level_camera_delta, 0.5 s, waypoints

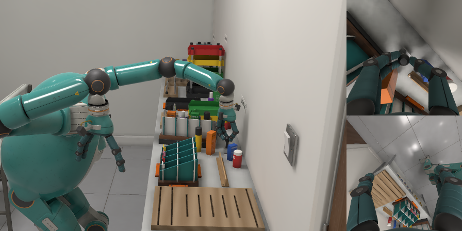R -200 539 1133, 0 100 0, -87 0 50, 126, tips 0 -75 145, 12 74 146, -12 74 146. L 251 699 1733, 11 99 11, 65 2 -76, 17, tips 0 18 145, 12 -16 147, -12 -16 147. Base. Camera 754, 1 33 94, 100 -2 0

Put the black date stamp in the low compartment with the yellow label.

Rt500500500i500500500m500500500 L500486500500500500485t500486495i500510496m500510496 B500500500
